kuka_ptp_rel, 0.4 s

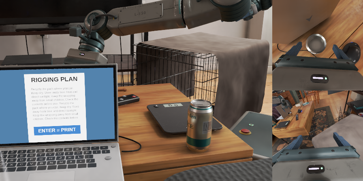R joints -27 45 104 -64 42 -82, 406 -334 219, 54 75 -38, 77 -62 -13, 110. L joints 13 34 61 -1 -71 -98, 497 691 107, 1 57 -82, 100 -2 0, 110. Torso joints 629. Camera -125 1355 407, 51 -80 -31, -84 -54 1

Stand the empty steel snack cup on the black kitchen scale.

L: PTP_REL {A1 -0.16, A2 -0.35, A3 -0.64, A4 -0.77, A5 1.44, A6 -0.43}
